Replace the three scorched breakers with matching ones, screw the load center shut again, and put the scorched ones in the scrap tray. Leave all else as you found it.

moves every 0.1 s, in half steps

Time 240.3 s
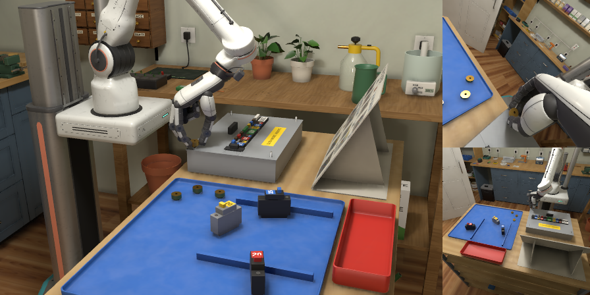C521 R480626590501600500400501492017t521545677i534583677m509585678r486559580l469559572e440498642

R497498500498398501500
R497498500497398500500
R497498500497398500500
R497494500497422500500
R496486501499464498500
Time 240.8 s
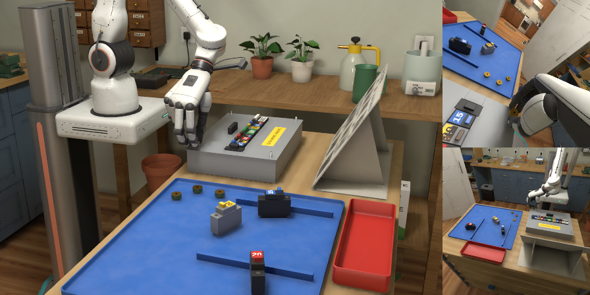C521 R480626590500600500455500411017t521545677i534583677m509584678r485560580l469559572e421492654

R497480500499492498500
R497478500
R497482500t501510498i499498500m500496499r500501499
R500492500500502500500
R500498500i499497499
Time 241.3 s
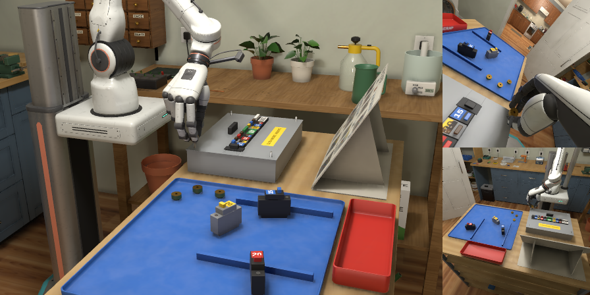C521 R479622590500600500458500409018t521546677i534584678m509585679r486561579l469559572e416492657

Rt501508497i499495498
hold
hold
hold
R500500497
